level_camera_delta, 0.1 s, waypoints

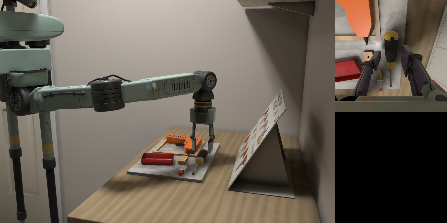R 127 382 1183, 0 100 0, 96 0 -29, 46. Camera 449, 0 21 98, 100 0 0

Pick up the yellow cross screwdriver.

R499533500500500500500
